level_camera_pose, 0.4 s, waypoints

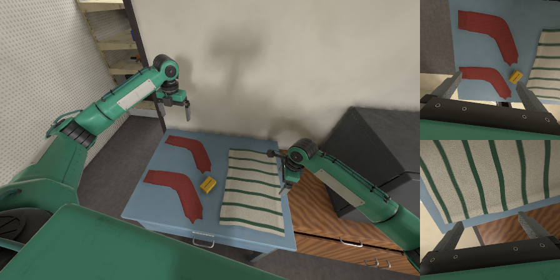R 316 618 337, 0 100 1, 28 -1 96, 110. L -153 424 549, 0 100 0, 96 0 -28, 110. Base. Head 16 46. Camera 1579, 0 73 69, 100 0 0
R579655334500600501528499596110 L462606387500600500596500472110 B500500500 E500500

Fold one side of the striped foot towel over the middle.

B520463531
